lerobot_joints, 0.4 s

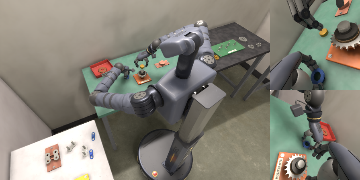R joints 103 46 -116 114 76 -37 25, 503 -100 122, 0 0 -100, 64 77 0, 53, tips 15 13 125, 24 80 125, 6 81 125, -10 40 66, -21 39 59. L joints 63 29 -79 91 58 -51 14, 563 17 23, 0 0 -100, -65 76 -1, 39, tips 15 -20 124, 23 -73 125, 6 -74 125, -10 -41 57, -21 -40 52. Torso joints 730. Base. Camera -281 502 1031, 52 -35 -78, -58 -81 -3
{"right_j1.pos": 102.9, "right_j2.pos": 46.0, "right_j3.pos": -115.8, "right_j4.pos": 113.9, "right_j5.pos": 76.0, "right_j6.pos": -36.5, "right_j7.pos": 25.0, "right_grip.pos": 55, "right_thumb_x.pos": 15.1, "right_thumb_y.pos": 12.9, "right_thumb_z.pos": 124.5, "right_index_x.pos": 23.8, "right_index_y.pos": 80.5, "right_index_z.pos": 125.3, "right_middle_x.pos": 6.4, "right_middle_y.pos": 81.4, "right_middle_z.pos": 125.4, "right_ring_x.pos": -9.6, "right_ring_y.pos": 40.4, "right_ring_z.pos": 65.7, "right_little_x.pos": -21.1, "right_little_y.pos": 39.3, "right_little_z.pos": 59.2, "left_j1.pos": 63.0, "left_j2.pos": 28.8, "left_j3.pos": -79.1, "left_j4.pos": 91.1, "left_j5.pos": 58.2, "left_j6.pos": -51.2, "left_j7.pos": 13.8, "left_grip.pos": 41, "left_thumb_x.pos": 15.4, "left_thumb_y.pos": -19.6, "left_thumb_z.pos": 124.3, "left_index_x.pos": 23.3, "left_index_y.pos": -73.4, "left_index_z.pos": 125.3, "left_middle_x.pos": 6.4, "left_middle_y.pos": -73.8, "left_middle_z.pos": 125.4, "left_ring_x.pos": -10.2, "left_ring_y.pos": -41.2, "left_ring_z.pos": 56.7, "left_little_x.pos": -21.5, "left_little_y.pos": -40.2, "left_little_z.pos": 52.1, "t1.pos": 729.7, "forward.pos": 0.0, "left.pos": 0.0, "turn_left.pos": 0.0}

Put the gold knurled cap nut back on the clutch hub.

{"right_j1.pos": 98.4, "right_j2.pos": 47.3, "right_j3.pos": -112.9, "right_j4.pos": 96.5, "right_j5.pos": 96.7, "right_j6.pos": -35.9, "right_j7.pos": -4.6, "right_grip.pos": 52, "right_thumb_x.pos": 15.1, "right_thumb_y.pos": 14.0, "right_thumb_z.pos": 124.4, "right_index_x.pos": 23.8, "right_index_y.pos": 79.1, "right_index_z.pos": 125.3, "right_middle_x.pos": 6.4, "right_middle_y.pos": 79.7, "right_middle_z.pos": 125.4, "right_ring_x.pos": -9.6, "right_ring_y.pos": 40.4, "right_ring_z.pos": 66.4, "right_little_x.pos": -21.1, "right_little_y.pos": 39.3, "right_little_z.pos": 59.9, "left_j1.pos": 70.9, "left_j2.pos": 28.4, "left_j3.pos": -76.7, "left_j4.pos": 98.5, "left_j5.pos": 62.0, "left_j6.pos": -60.7, "left_j7.pos": 20.0, "left_grip.pos": 25, "left_thumb_x.pos": 16.1, "left_thumb_y.pos": -28.7, "left_thumb_z.pos": 122.8, "left_index_x.pos": 22.7, "left_index_y.pos": -68.6, "left_index_z.pos": 124.6, "left_middle_x.pos": 6.3, "left_middle_y.pos": -69.1, "left_middle_z.pos": 124.4, "left_ring_x.pos": -10.0, "left_ring_y.pos": -43.2, "left_ring_z.pos": 55.8, "left_little_x.pos": -21.4, "left_little_y.pos": -41.0, "left_little_z.pos": 51.2, "t1.pos": 729.4, "forward.pos": 0.0, "left.pos": 0.0, "turn_left.pos": 0.0}
